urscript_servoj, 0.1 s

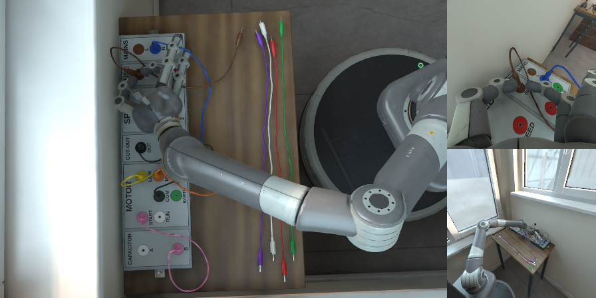R joints -29 59 -70 88 -21 42 152, 668 -379 73, 6 -89 -46, -98 -13 13, 13, tips 0 -19 157, 30 124 158, 0 17 160, -30 122 159. Torso joints 506. Base. Camera 614 12 1373, -4 -11 -99, -90 43 -1
servoj([-0.5082, 1.0266, -1.2131, 1.5438, -0.3603, 0.7347, 2.6523])
rq_move(233)
set_thumb([0.000, -0.019, 0.157])
set_index([0.030, 0.124, 0.158])
set_middle([0.000, 0.017, 0.160])
set_ring([-0.030, 0.122, 0.159])
set_torso([0.506])
set_base([0.000, 0.000, 0.0000])

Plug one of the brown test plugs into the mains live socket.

servoj([-0.4943, 1.0028, -1.1955, 1.5445, -0.3580, 0.7322, 2.6265])
rq_move(234)
set_thumb([0.000, -0.019, 0.158])
set_index([0.030, 0.125, 0.157])
set_middle([0.000, 0.017, 0.161])
set_ring([-0.030, 0.126, 0.155])
set_base([0.000, 0.000, 0.0001])
